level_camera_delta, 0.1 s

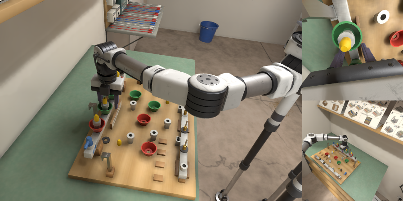R -117 572 644, 0 100 0, 99 0 -14, 50. Base. Camera 652, 6 64 77, 100 -9 0

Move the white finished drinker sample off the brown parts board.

R501501500500500500460
